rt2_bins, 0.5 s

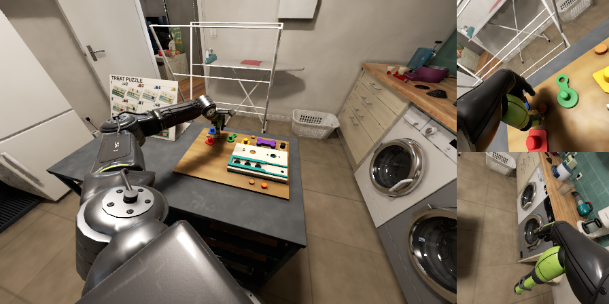R 385 -304 345, 0 0 -100, 100 0 0, 96, tips 15 -12 123, 21 106 124, 4 106 125, -13 107 122, -28 104 102. L 524 562 53, 4 2 -100, -88 -48 -4, 22, tips 15 -21 124, 15 -73 125, 6 -43 74, -10 -40 66, -22 -39 59. Base. Head 45 42. Camera 80 60 507, 53 52 -67, 71 -71 0

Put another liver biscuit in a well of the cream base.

0 128 128 128 128 128 128 0 128 128 128 128 128 128 128 128 128 128 128 128 128 128 128 126 126 114 128 128 130 200 128 126 128 128 130 128 128 128 128 128 128 128 128 128 128 128 128 128 128 128
